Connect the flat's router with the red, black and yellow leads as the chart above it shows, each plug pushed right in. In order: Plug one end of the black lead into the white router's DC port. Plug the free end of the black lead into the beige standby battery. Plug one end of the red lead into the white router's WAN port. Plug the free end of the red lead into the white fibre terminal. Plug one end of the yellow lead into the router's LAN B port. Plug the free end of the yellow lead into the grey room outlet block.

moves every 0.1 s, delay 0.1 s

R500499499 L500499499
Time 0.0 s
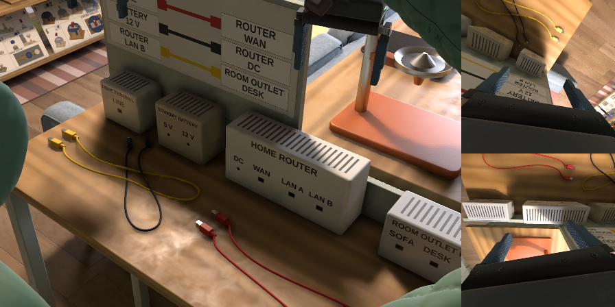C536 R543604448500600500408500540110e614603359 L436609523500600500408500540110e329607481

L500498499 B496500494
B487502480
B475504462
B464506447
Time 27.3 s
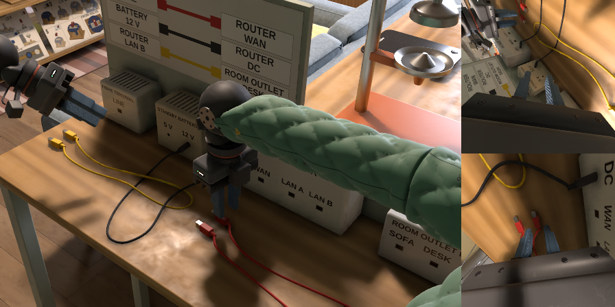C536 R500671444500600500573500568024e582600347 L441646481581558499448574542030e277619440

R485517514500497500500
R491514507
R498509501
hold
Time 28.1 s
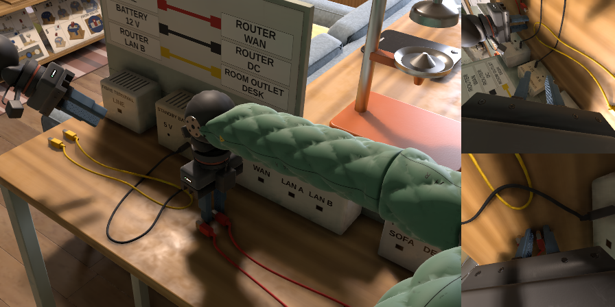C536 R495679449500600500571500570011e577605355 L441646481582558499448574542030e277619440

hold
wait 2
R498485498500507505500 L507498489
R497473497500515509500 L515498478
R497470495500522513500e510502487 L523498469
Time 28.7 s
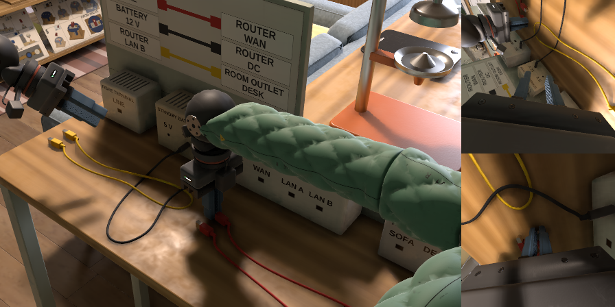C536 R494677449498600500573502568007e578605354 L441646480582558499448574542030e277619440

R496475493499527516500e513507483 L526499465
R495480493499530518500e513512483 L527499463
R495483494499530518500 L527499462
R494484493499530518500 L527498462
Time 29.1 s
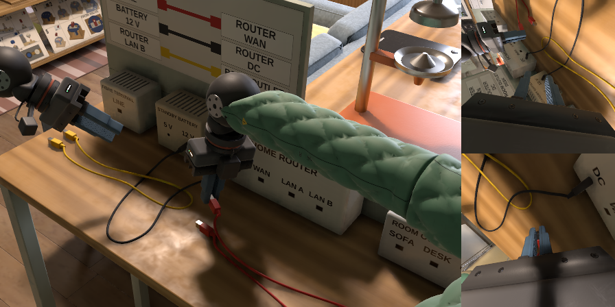C536 R493667447478597503591519537007e584606346 L451646467581558499448574542030e283620446

R494486493499529517500 L527499462
R495486494499530518500 L528499462e528505524
R496486494499530518500 L528500464e533503525
R497487494499529517500e512511477 L530502466e537506526
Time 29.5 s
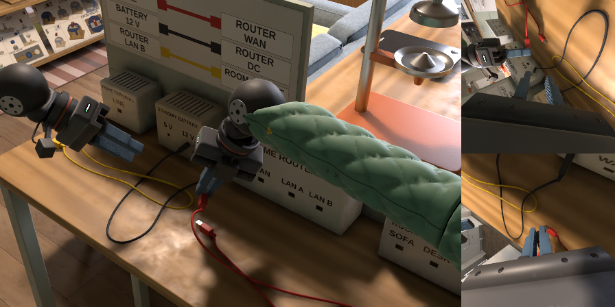C536 R490661445458589516590543496007e590611335 L463647451581558499448574542030e293622454

R497488495499528517500e512508476 L531505469
R498488496500525515500 L529507476e540510523
R498493495499520512500e508507484 L524508483e532508519
R498492497500513508500 L516503490e524506512
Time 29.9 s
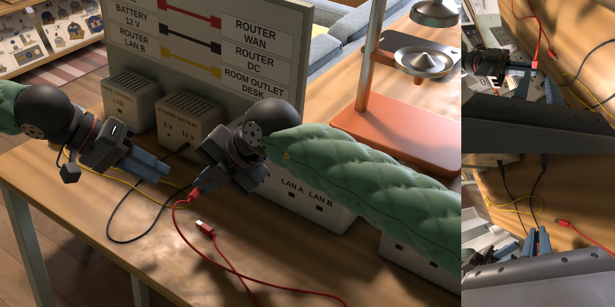C536 R489657443448578534569562463007e595613325 L475649439581558499447574541030e308625464

R499498497500508504500 L509504494e514507508
R500495499500504502500 L505499497
hold
hold
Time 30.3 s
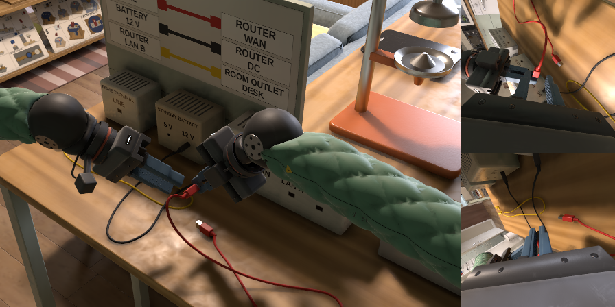C536 R489655442448574541558567454007e597614321 L480651437581558499448574542030e314626467

R500499498
hold
L500499499
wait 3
L500499498
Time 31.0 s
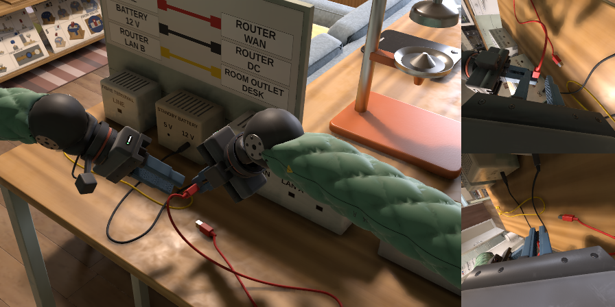C536 R489655442447574541558567454007e597614321 L480651437581558499448574542030e314626468

hold
L500499499
L500499499
hold
L503500498
L508501498
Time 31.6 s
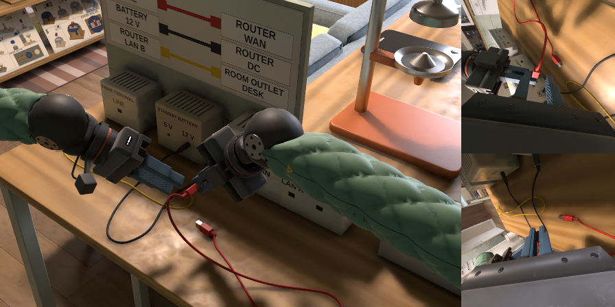C536 R489655442447574541558567454007e597614321 L480651437581558499448574542030e314627467

L512504497500501499500
L514506498
L513506499
L510504498
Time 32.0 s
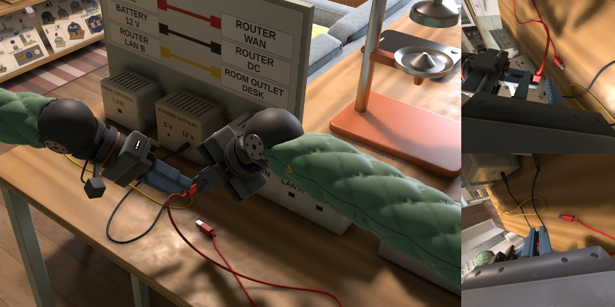C536 R489655442447574541558567454007e597614321 L484653437582557498449575542030e318628469

L505502498
L502500498
hold
hold
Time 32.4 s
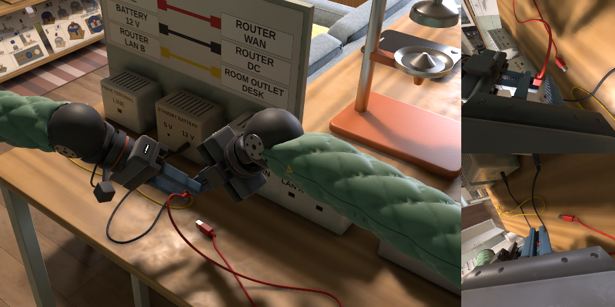C536 R489655442447574541558567454007e597614321 L487655436582557498449575542030e321630471

L500499499500500500470
hold
hold
hold
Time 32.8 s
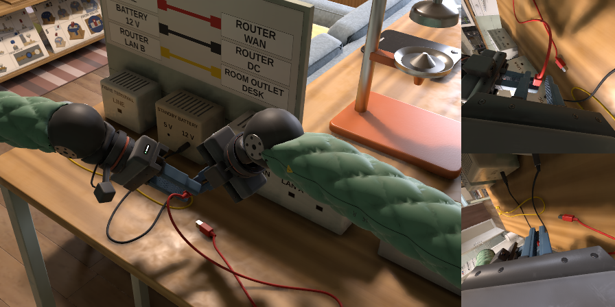C536 R489655442447574541558567454007e597614321 L487655436582557498449575542029e321630471

hold
hold
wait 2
R500499499500500500517
hold
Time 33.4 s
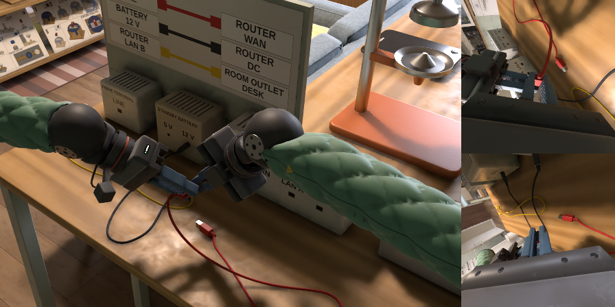C536 R489655442447574541558567454007e597614321 L487655436582557498449575542014e321630471

hold
hold
R505492494499502500500 L502500500502500502500
R515481487498505500500 L506503502504500505500
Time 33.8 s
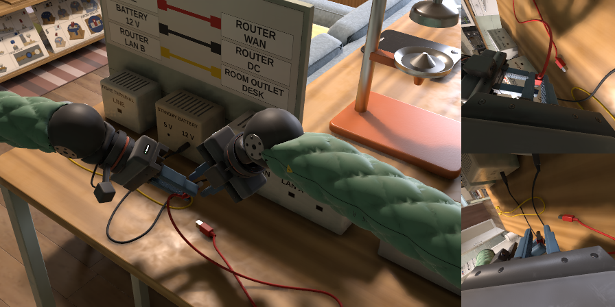C536 R489655442447574541558567453024e597614321 L487655436582557498449575542014e321630471

R527475479494513500500 L511505503506500508500
R536479471489522499500 L514507505508500510500
R538485469486528499500 L514508506509500511500
R538489469484531499500e504470470 L514509508510499512500e536492512
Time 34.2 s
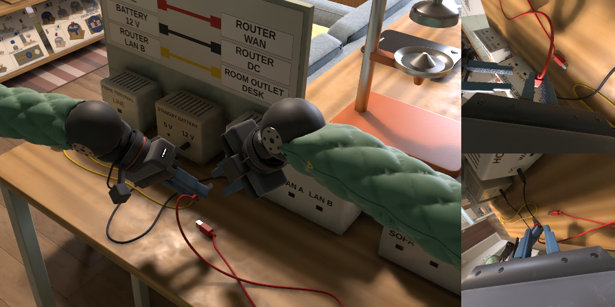C536 R501647433458580543545560434024e600606311 L492658439575566504441564549014e329629474

R536492470484531499500e502471474 L514508508510499512500
R536493469484531499500 L514508508510499512500
R535493469484531499500 L514508507509500512500
R535493469484531499500 L515508507509500512500
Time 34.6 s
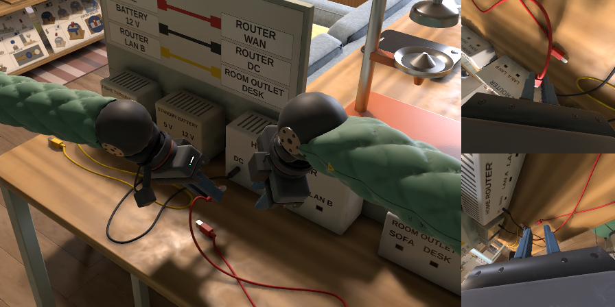C536 R516644421477589539510542410024e601594298 L497662442562577514431546556014e344625479

R535493468484531499500e498481483 L514507508510499512500
R535493467484531499500e498482483 L514508508510499512500
R535493467484531499500e498485484 L514507507509500512500
R535494466483532499500e498488486 L514508508509500512500
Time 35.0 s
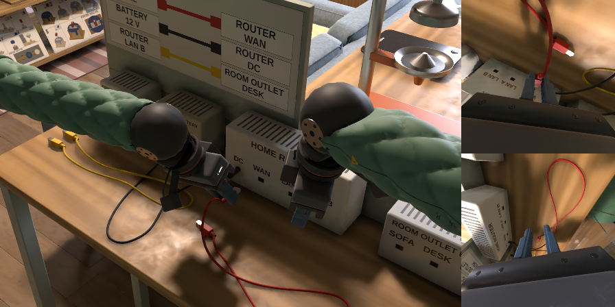C536 R530642408492596525469522408024e601586288 L504666446549584525425526560014e359622482

R533500468484530499500e499493488 L513507508509500511500
R528507472486525499500e501499491 L510505507508499509500
R523513477489520499500e502504493 L508504505506499508500
R516516483493513499500e502506496 L506502503505500506500
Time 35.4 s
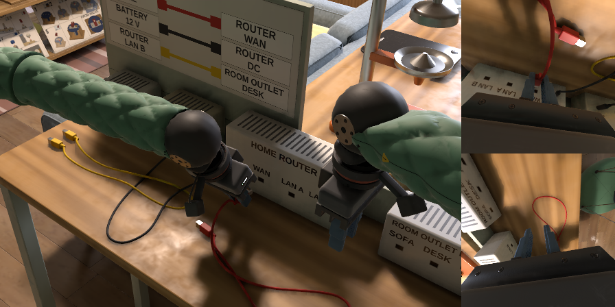C536 R544643395499600506434504425024e601582280 L509669449536587535422507562014e374618482

R509514489495508500500 L504501502503500504500
R504509494497504500500 L502500501502500502500
R501504498 L500500501
R500501499500501499500
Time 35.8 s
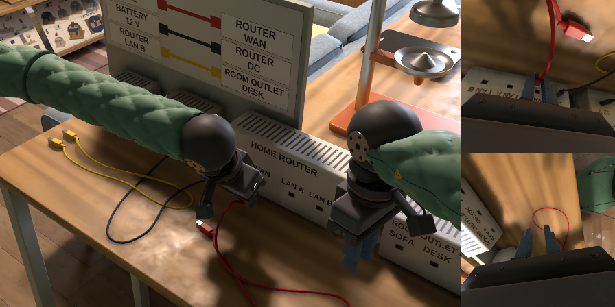C536 R548649391500600500427500432024e601584277 L511670450531587539422500562014e380616482

hold
R499498499500500500500
hold
hold
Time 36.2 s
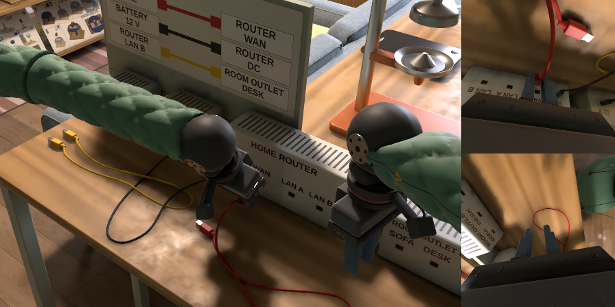C536 R548649391500600500426500433024e601584277 L511670450531587539422500562014e380616482

hold
R498499500
hold
R497499501 L498498500
R497499501
L498498500
